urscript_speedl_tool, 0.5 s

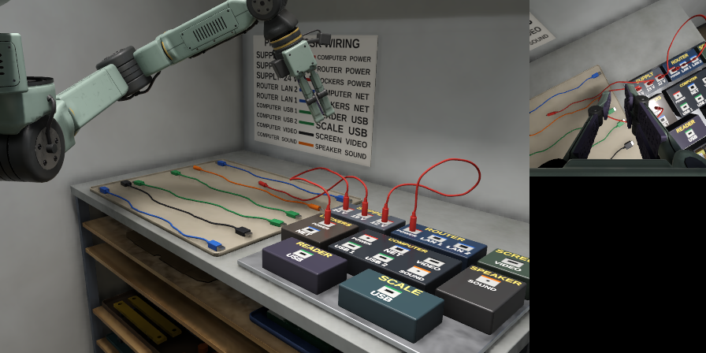R 114 156 1032, 44 89 11, 24 0 -97, 22. Base. Camera 1207, 0 28 96, 100 1 0

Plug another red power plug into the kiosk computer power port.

speedl(in_tool([-0.057, -0.144, 0.034, -0.26, -0.29, 0.62]), a=5)
rq_move(178)
set_base([0.000, 0.000, 0.000])
